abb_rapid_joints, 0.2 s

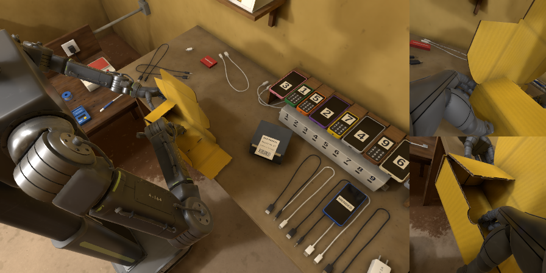R joints 25 35 -72 118 16 -67 40, 337 -30 871, -11 -6 -99, 79 60 -12, 81, tips 13 -7 103, 18 89 104, 3 89 105, -10 90 102, -23 88 86. L joints 12 55 -59 99 -6 13 119, 398 118 903, -7 -91 -41, -100 8 0, 58, tips 10 -6 104, 17 -77 106, 3 -76 105, -11 -74 102, -23 -72 92. Torso joints 850. Base. Camera 167 -533 1668, 29 46 -84, 77 -64 -9
T_ROB_R: MoveAbsJ [24.6,34.9,-71.8,118.4,16.3,-67.4,39.6], vmax, fine, tool0;
T_ROB_R: g_MoveTo 80.6;
T_ROB_R: Set_thumb [13.1,-6.7,102.7];
T_ROB_R: Set_index [17.6,89.3,103.8];
T_ROB_R: Set_middle [3.1,89.4,104.8];
T_ROB_R: Set_ring [-10.1,90.4,102.0];
T_ROB_R: Set_little [-23.5,88.0,85.7];
T_ROB_L: MoveAbsJ [12.3,55.2,-58.8,99.4,-5.9,13.3,119.1], vmax, fine, tool0;
T_ROB_L: g_MoveTo 57.7;
T_ROB_L: Set_thumb [9.8,-6.1,104.5];
T_ROB_L: Set_index [17.4,-76.9,105.6];
T_ROB_L: Set_middle [3.4,-76.0,105.5];
T_ROB_L: Set_ring [-10.9,-74.3,102.1];
T_ROB_L: Set_little [-22.6,-72.2,91.6];
Set_torso [850.1];
Set_base [0.0,0.0,0.0];

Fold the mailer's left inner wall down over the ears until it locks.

T_ROB_R: MoveAbsJ [25.4,33.7,-72.4,115.3,20.0,-68.1,38.1], vmax, fine, tool0;
T_ROB_R: g_MoveTo 80.0;
T_ROB_R: Set_thumb [12.8,-6.4,102.7];
T_ROB_R: Set_middle [8.1,89.4,107.8];
T_ROB_R: Set_ring [-10.0,90.7,101.9];
T_ROB_R: Set_little [-23.4,88.2,85.7];
T_ROB_L: MoveAbsJ [8.3,54.1,-54.8,100.8,-4.9,10.7,117.2], vmax, fine, tool0;
T_ROB_L: g_MoveTo 56.2;
T_ROB_L: Set_thumb [12.8,-5.8,104.6];
T_ROB_L: Set_index [17.3,-74.6,105.8];
T_ROB_L: Set_middle [3.3,-73.0,105.3];
T_ROB_L: Set_ring [-10.9,-74.3,101.6];
T_ROB_L: Set_little [-22.7,-72.2,91.6];
Set_torso [848.8];
